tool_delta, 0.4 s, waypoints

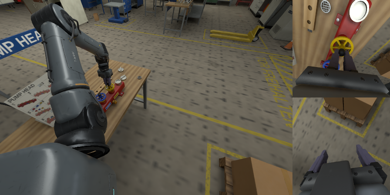R 239 746 -237, 46 88 13, 26 0 -96, 94. L -307 592 613, -2 99 -16, 99 0 -14, 19. Base. Head 75 52. Camera 1594, 0 78 62, 100 0 0

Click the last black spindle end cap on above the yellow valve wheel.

R500501500 L500500514500500500481 B500500500 E500500
